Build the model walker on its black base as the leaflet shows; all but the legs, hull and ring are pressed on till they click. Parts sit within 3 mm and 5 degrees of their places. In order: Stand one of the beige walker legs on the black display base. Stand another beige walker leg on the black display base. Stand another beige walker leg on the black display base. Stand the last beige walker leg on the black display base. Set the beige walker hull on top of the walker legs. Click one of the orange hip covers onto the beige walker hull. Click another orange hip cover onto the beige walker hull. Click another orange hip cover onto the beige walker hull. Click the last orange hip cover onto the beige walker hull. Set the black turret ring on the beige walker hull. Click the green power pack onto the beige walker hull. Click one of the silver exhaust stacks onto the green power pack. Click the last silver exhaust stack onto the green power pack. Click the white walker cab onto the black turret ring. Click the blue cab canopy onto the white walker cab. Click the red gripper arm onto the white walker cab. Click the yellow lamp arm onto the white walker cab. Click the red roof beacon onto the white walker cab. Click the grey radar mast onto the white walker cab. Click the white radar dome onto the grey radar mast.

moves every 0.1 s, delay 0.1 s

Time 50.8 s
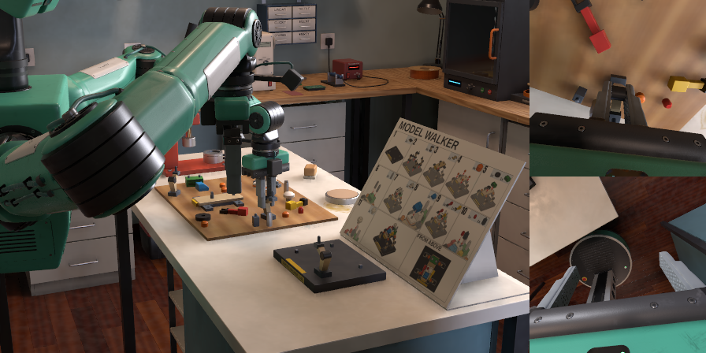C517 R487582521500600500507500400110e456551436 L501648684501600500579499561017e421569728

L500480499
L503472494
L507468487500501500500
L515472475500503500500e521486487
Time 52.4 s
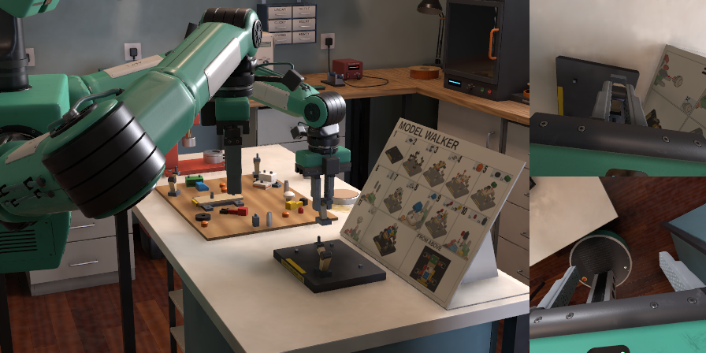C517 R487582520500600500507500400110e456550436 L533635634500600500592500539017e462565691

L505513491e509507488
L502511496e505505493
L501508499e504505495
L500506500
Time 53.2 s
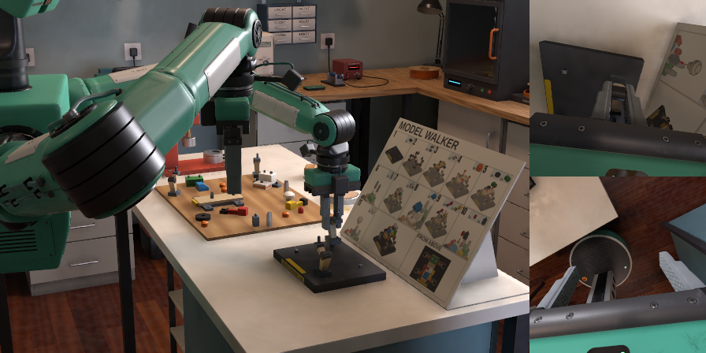C517 R487582520500600500507500400110e456551436 L535642630501600500592499538017e464567688

hold
hold
hold
L499499501
L499499502
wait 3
L498500500
L498501500
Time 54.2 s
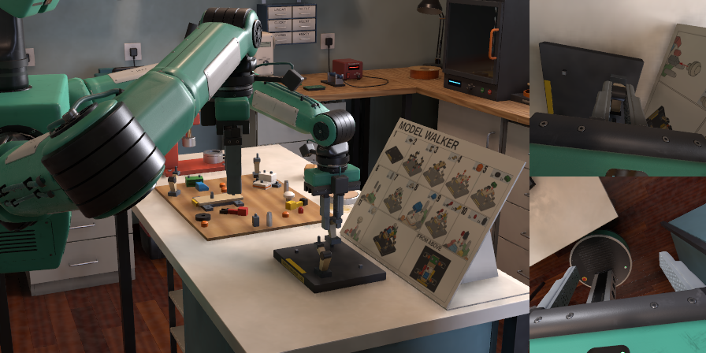C517 R487582520500600500507500400110e456551436 L535642630501600500592499538017e464567688

L498502501
L498503501
L498504501
L499504501
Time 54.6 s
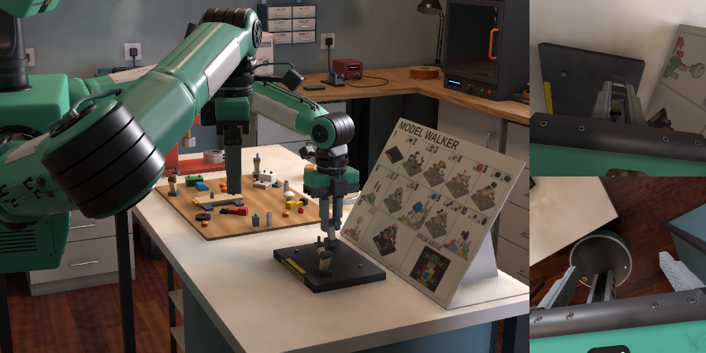C517 R487582520500600500507500400110e456551436 L535643630501600500592499538017e464568688

L499504500
L499503500
L499502501
hold
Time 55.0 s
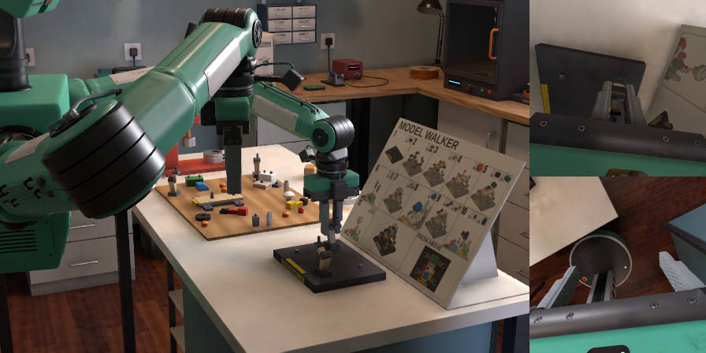C517 R487582520500600500507500400110e456551436 L535645630501600500592499538017e464569688

hold
hold
L499501500500501500510
L499501500500501500509
L499501501500500500500
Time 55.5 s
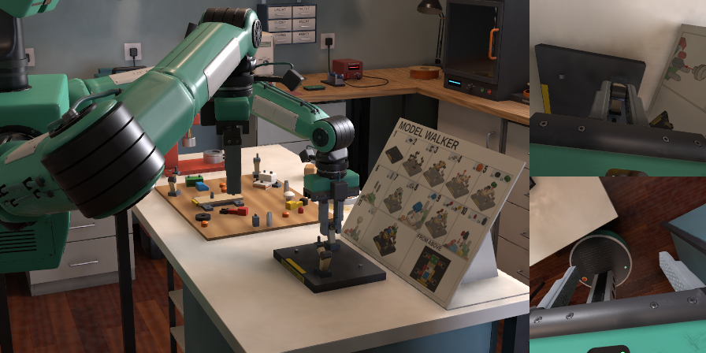C517 R487582520500600500507500400110e456551436 L535645630501600500593500537026e464570688

hold
L498494501
L498484500
L496474503
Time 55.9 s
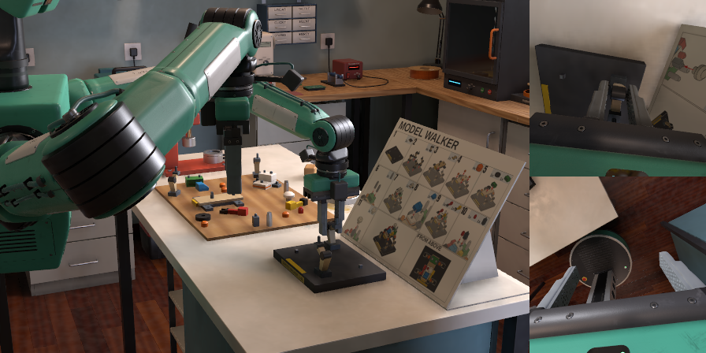C517 R487582520500600500507500400110e456551436 L535643630501600500593500538026e464568688

L491467509500501500500e491482509
L482466518500503500500e484479518
L472470527500505500500
L466477534500506500500
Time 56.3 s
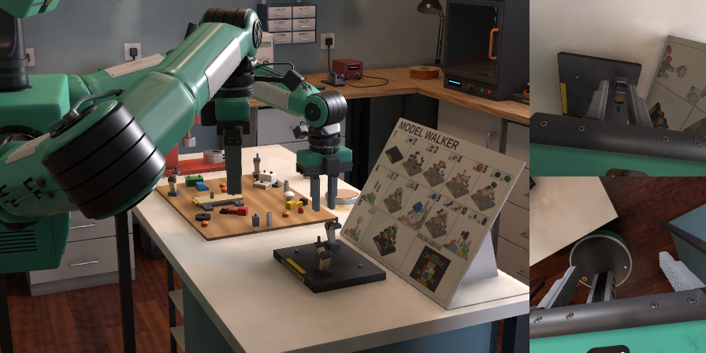C517 R487582520500600501507501400110e456551436 L528630637501600500594499534026e457560697

L464483538500507500500
L463487538500508501500e465496535
L462490538500508501500e463496533
L461491538500508501500e461500532
